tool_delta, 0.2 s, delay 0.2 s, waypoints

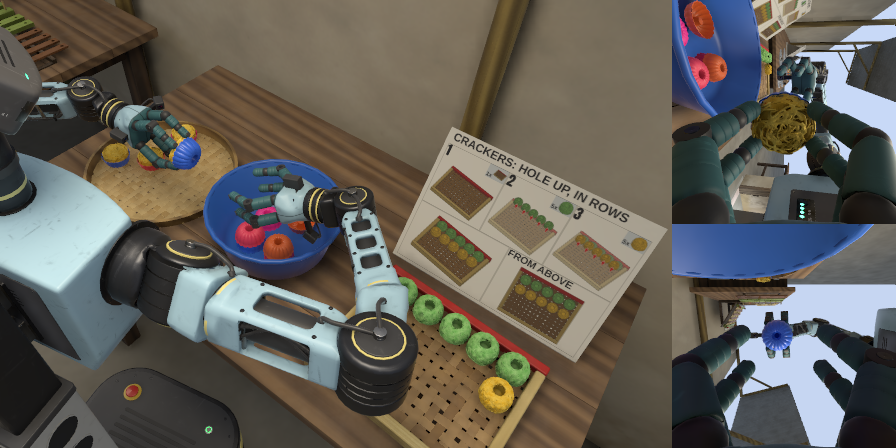R -113 695 677, -84 30 45, -47 -2 -88, 57, tips 19 -37 131, 19 37 131, -19 36 131, -19 -36 131. L -262 685 775, 87 13 -47, 10 -99 -8, 39, tips 18 27 131, 19 -28 131, -19 -29 131, -19 29 131. Base. Camera 908, 5 75 66, 100 -6 0

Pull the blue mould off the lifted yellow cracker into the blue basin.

R450493583498476497501t500500500i500500500m500501500r500500500 L492512531476503497486t500493498i500512497m500513497r500487497 B501500500
